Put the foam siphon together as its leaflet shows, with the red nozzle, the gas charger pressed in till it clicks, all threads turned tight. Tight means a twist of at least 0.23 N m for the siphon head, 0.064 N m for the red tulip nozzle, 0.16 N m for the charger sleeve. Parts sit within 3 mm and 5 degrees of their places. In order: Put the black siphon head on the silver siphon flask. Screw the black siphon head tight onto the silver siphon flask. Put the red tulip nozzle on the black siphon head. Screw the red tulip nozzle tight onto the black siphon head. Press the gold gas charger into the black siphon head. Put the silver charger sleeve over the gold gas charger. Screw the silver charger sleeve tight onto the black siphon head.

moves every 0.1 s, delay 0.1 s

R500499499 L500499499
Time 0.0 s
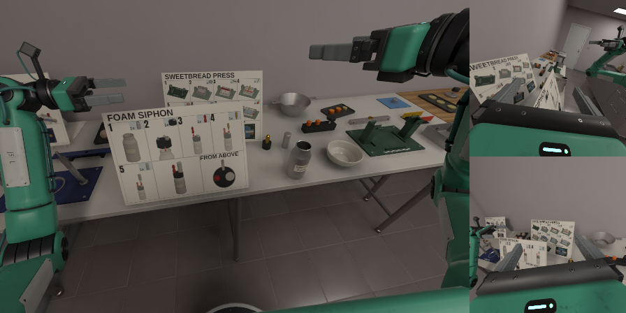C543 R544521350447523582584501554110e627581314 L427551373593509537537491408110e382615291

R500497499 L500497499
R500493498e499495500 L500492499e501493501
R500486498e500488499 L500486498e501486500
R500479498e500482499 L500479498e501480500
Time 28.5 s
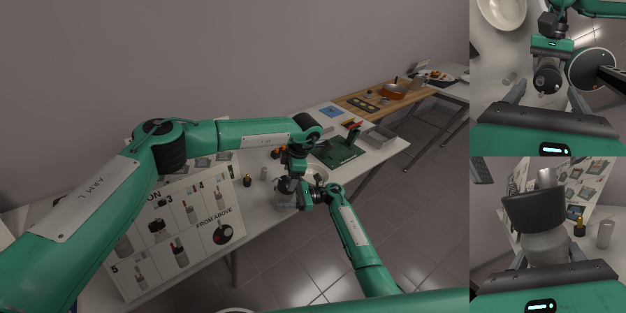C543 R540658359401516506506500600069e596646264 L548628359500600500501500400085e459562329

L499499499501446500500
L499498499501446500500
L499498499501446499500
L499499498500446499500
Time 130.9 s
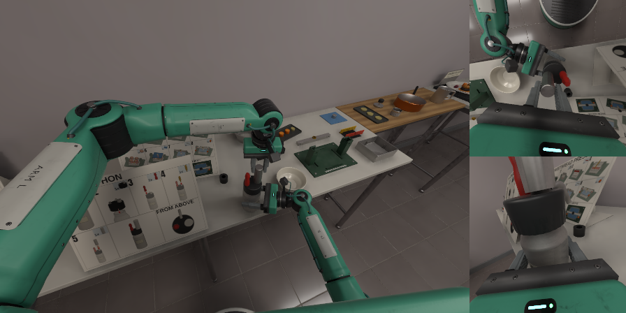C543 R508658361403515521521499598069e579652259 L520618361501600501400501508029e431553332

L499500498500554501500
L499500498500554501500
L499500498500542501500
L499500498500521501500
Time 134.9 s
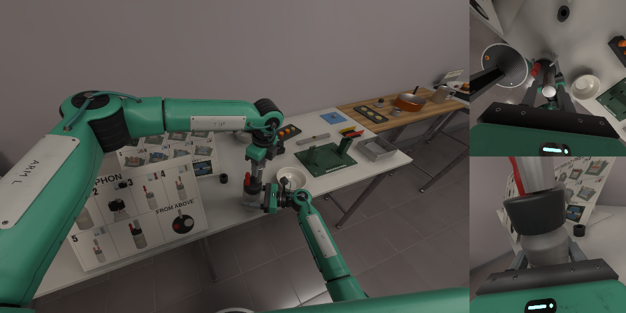C543 R508658361403515521521500598069e579652259 L520618361500600500559500581040e432548332

L499499499500500500477
hold
hold
hold
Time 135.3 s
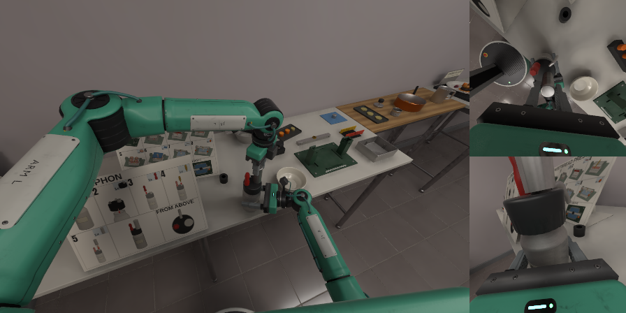C543 R508658361403515521521500598069e579652259 L520618361500600500557500582029e432548332

L499500498500504500500
L499500498500521500500
L499500498500540500500
L499500498500550500500
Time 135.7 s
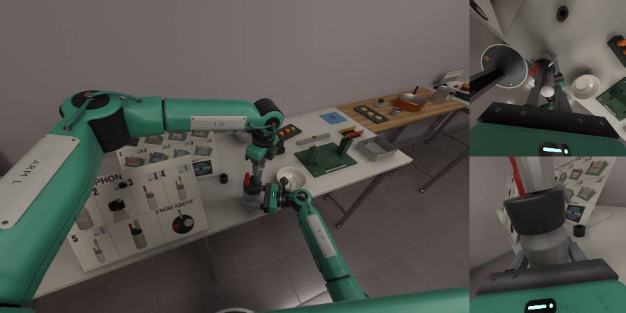C543 R508658361403515521521500598069e579652259 L520618361500600500567500574029e432548332

L499500498499552500500
L499500498499552500500
L499500498500552500500
L499499498500552500500
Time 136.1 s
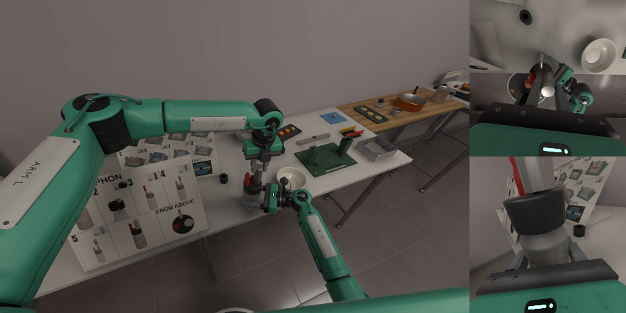C543 R508658361403515521521500598069e579652259 L520618361500600500599500510029e432550332

L499499498500552500500
L499500498499552501500
L499500498499552501500
L499500498500553501500
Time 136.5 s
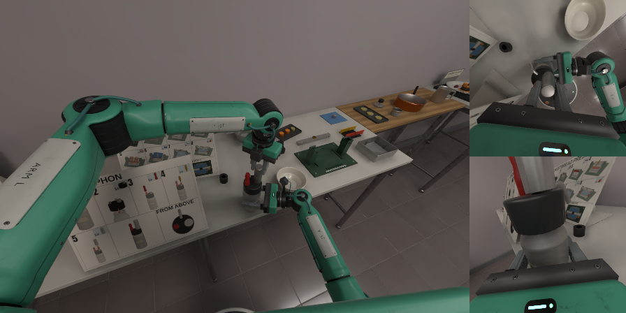C543 R508658361403515521521500598069e579652259 L520618361500600500580500439029e432551332

L499499498500552500500
L499500498500552500500
L499500498499552501500
L499500498500551501500
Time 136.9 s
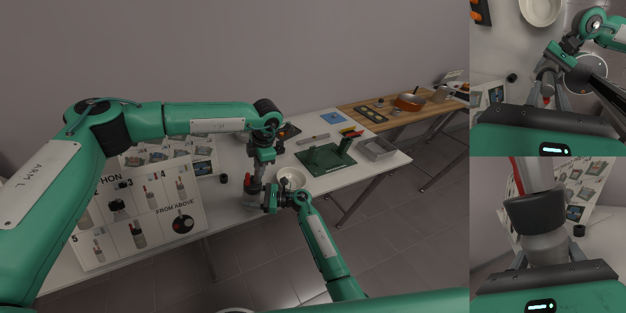C543 R508658361403515521521500598069e579652259 L520618361500600501515501401029e431552332

L499500498500552500500
L499500498499552500500
L499500498499552501500
L500500498500552501500
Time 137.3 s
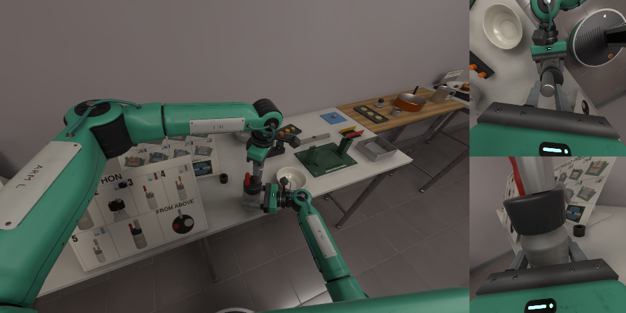C543 R508658361403515521521500598069e579652259 L520618361500600501443501418029e431553332

L499500497500552501500
L499500498499551501500
L499500498499551501500
L499500498500547501500
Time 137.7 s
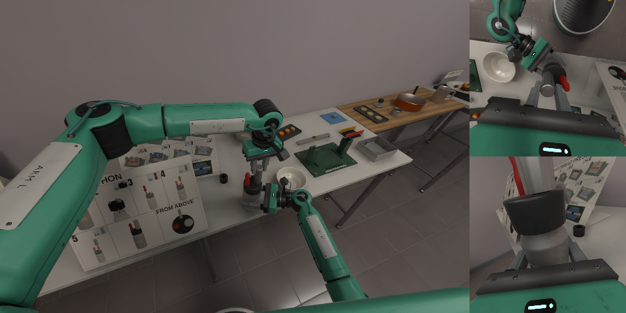C543 R508658361404515522522500598069e579652259 L520618361500600500402500478029e431554332

L499499498500542500500
L498499498500537500500
L499499499500532501500
L499499499500527501500
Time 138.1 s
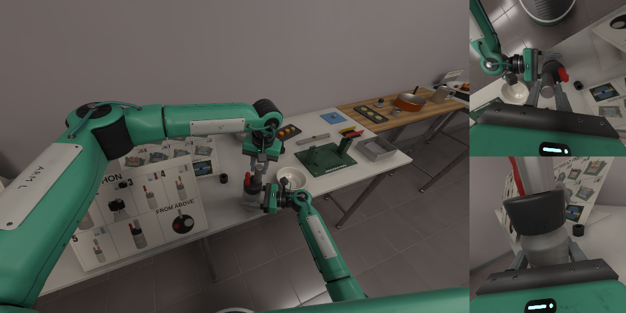C543 R508658361404516522522500597069e579652258 L520618361501600500407501538030e431554332

L499499499500522500500
L499500499500513500500
hold
L500500499500503500500
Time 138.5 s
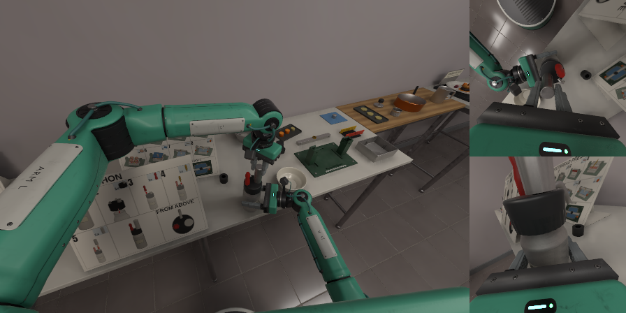C543 R508658361404516523523500597069e579652258 L520618361500600500422500563029e431554332

hold
hold
R499500498500498500536 L500500499501502500511
hold
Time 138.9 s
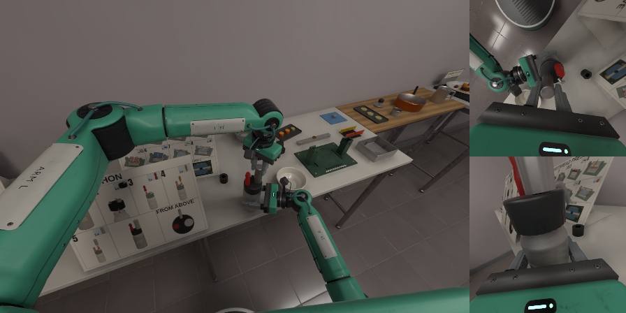C543 R508658361404515522523500597069e579652258 L520618361500600500423500564029e432554332

L499499499500501500500
hold
R501498498 L498497499
R510497496 L498489498
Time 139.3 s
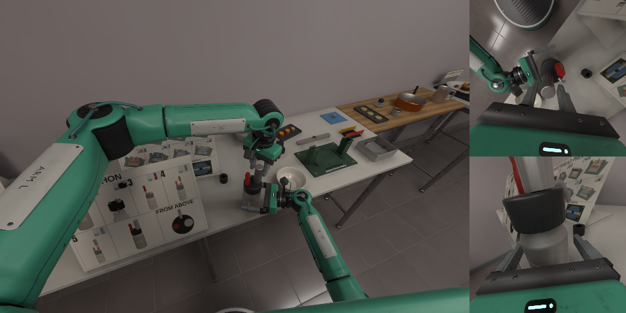C543 R508658361403515521521500598105e579652259 L520618360500600500424500565040e431554332

R522495494 L498479497
R532494492 L496471493e495482499
R537493491 L493469487
R537490490e518496492 L489471482
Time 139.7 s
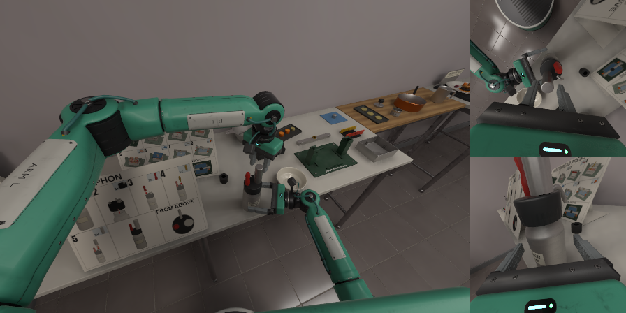C543 R517657359403516521521500598105e585651256 L519611359500600500424500565040e430550331

R535488491 L486475479
R531481492 L486480481
R528475493 L489485484
R521475494 L494492490
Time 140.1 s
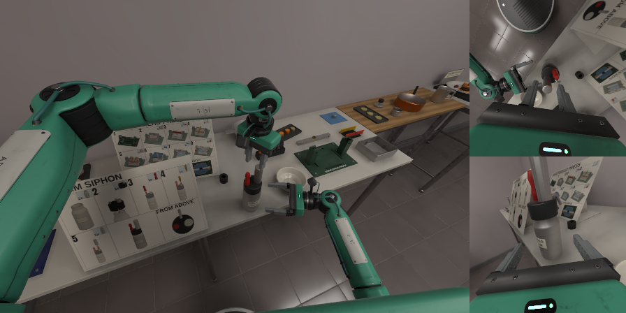C543 R532651356403515521521500598105e593649252 L515601352500600500424500565040e423543331

R515479495
R507488497 L499499499
R501495499
hold
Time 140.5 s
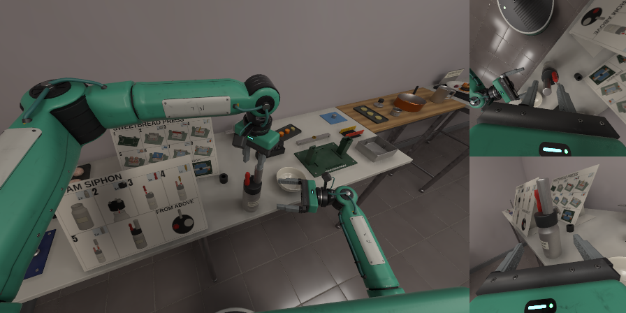C543 R539643354403516521521500598105e599647251 L513599350500600500424500565040e422542330

hold
hold
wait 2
L500500498
hold
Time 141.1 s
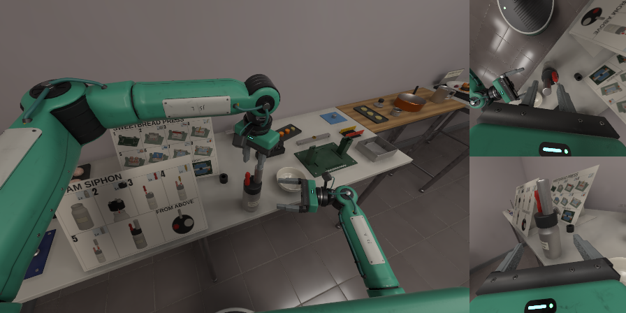C543 R539643354403515521521500598105e599647251 L513599350500600500424500565040e422542330

L499499498
hold
hold
hold
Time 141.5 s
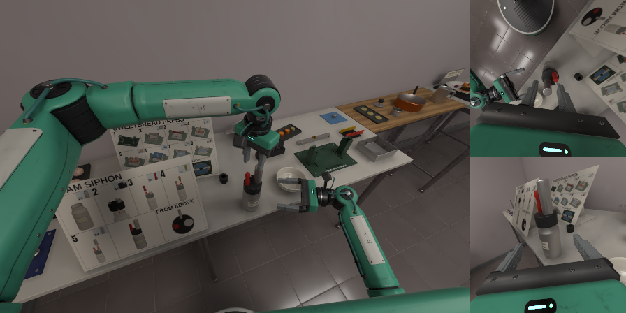C543 R539643354403515521521500598105e599647251 L513599350500600500424500565040e422542330

hold
hold
hold
hold
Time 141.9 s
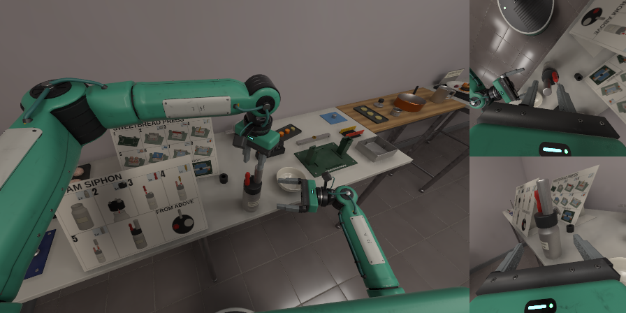C543 R539643354403515521521500598105e599647251 L513599350500600500424500565040e422542330

done
